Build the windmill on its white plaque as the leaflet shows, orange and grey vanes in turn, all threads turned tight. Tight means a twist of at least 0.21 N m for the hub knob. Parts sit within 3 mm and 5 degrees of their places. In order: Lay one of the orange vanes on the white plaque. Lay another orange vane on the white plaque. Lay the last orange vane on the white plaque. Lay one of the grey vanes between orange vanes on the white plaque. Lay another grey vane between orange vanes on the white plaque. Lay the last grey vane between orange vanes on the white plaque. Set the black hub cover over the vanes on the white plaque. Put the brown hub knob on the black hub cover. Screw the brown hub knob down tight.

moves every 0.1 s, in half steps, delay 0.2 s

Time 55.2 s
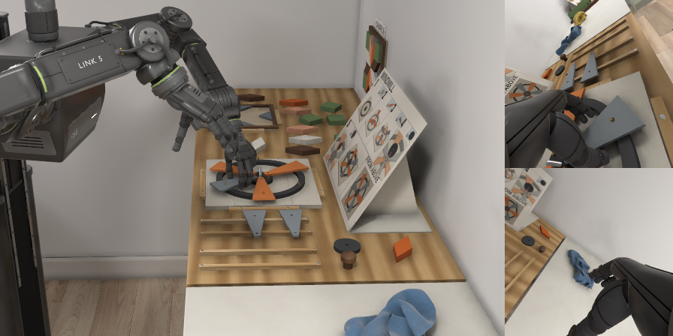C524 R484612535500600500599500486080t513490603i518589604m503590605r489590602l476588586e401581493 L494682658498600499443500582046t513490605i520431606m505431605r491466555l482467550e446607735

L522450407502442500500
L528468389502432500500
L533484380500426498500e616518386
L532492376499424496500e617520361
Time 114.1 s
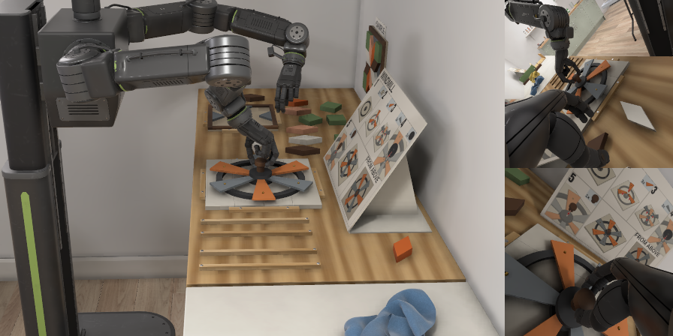C524 R509676669498600501593502463024t512522604i520558605m505558605r492534553l483533548e489588618 L525662736500600498527502596049t513491604i520430605m506430605r491466555l482467550e463605773

R498496500500622498500t500506499i500497499m500497499r500500501e475484600
R498496500500590498500t499500500i500501500m500501500l500500501e479490570
R498498500500532500500t500499500i499502500m500502500e492498528
R498498498500476500500t500498500i499502500m500502500e505504487
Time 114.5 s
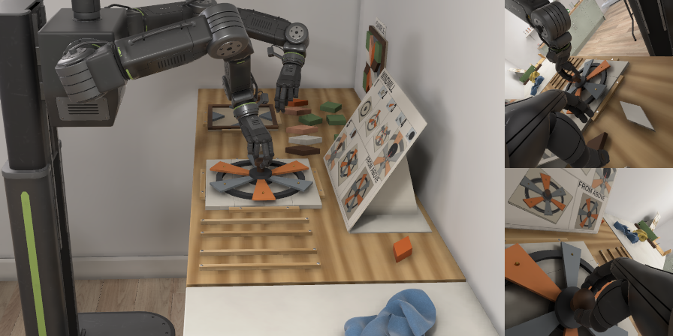C524 R509676669500600500545500411025t512521604i521558605m505558605r492534551l483533547e486584633 L525662736500600498527502596049t513491604i520430605m506430605r491466555l482467550e463605773

R497498497500420500500t501498500i500502500m500502500e516508445
R499498496500384498500t500497500i500503500m500503500e518504424
R498498498500364498500i500502500m500502500
R496500499502358500500e510496399
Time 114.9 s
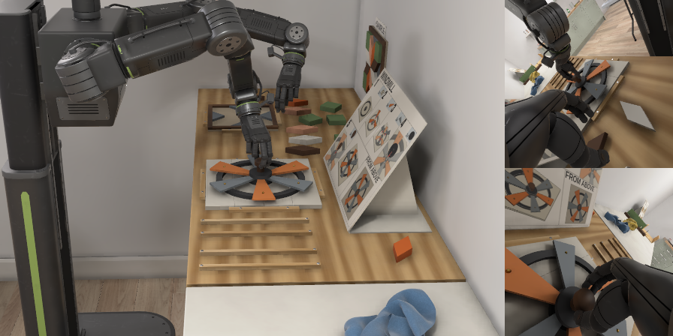C524 R509676669500600500554500416030t512518604i520561605m505562605r492534553l482533548e486584630 L525662736500600498527502596049t513491604i520430605m506430605r491466555l482467550e463605773

R496500499502356502500t500498500l500500501e510516371
R496498499502354502500t501498500r500500501e505544341
R497498497502354500500i500501500r500500502l500500501e493552340
R499498494502358498500t501503500i500498500m500497500r500500502l500500502e482548354
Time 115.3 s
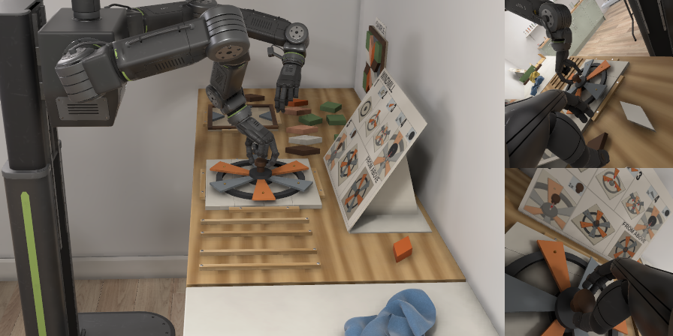C524 R509676669499600500599501486034t512516604i520563605m505563605r492534553l482533548e488585610 L525662736500600498527502596049t513491604i520430605m506430605r491466555l482467550e463605773

R499498494503380497500t500505500i500495500m500495500r500500502e478534392
R499498496503406497500m500495500e482522428
R500496498504444499500t500504500i500495500m500495500
Rt500503500i499500500m501500500
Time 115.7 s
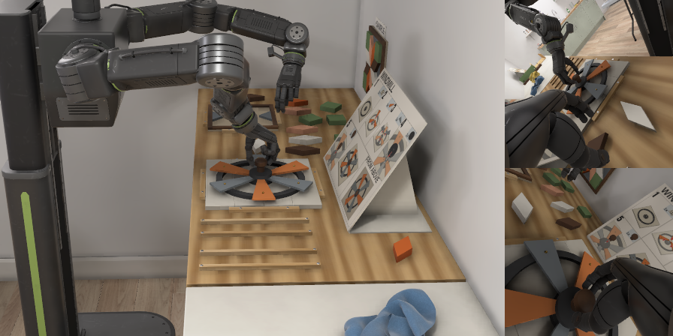C524 R509676669500600499579501561029t512519604i520560605m505560605r492534555l482533550e485592590 L525662736500600498527502596049t513491604i520430605m506430605r491466555l482467550e463605773

R498498498502492500500t501507499i499497500m500496499r500500499
Rt501515496i499493498m500493497r500500497l500500498
Rt502522493i499488497m500489495
R498500498500504500500i499489497l501500498
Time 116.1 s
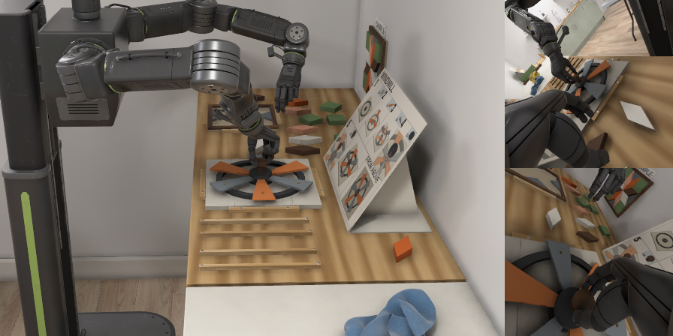C524 R509676669500600500567500574027t513520604i520559606m505559606r492534555l482533550e484592588 L525662736500600498527502596049t513491604i520430605m506430605r491466555l482467550e463605773

R498498500500524500500t501521493i499488497m500488496r500500498l501501498
R498498500500552500500r500500498
R498500500500588500500t502521493r500500498l500500498e517538529
R498500500500618500500i498489497r500500498l500500498
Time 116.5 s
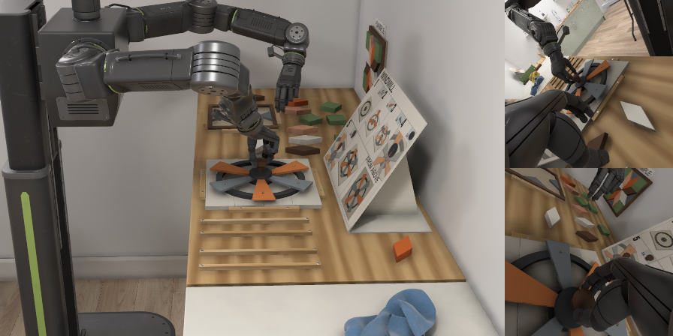C524 R509676669500600500573500569024t512521604i521558605m506558605r492534552l483533547e485594588 L525662736500600498527502596049t513491604i520430605m506430605r491466555l482467550e463605773

R496500501500636500500e529506602
R496500501500644500500t504522493i498490497r500500498l500500498e523460649
R498500500498644498500e508424674
R498500498496646499500e490420674
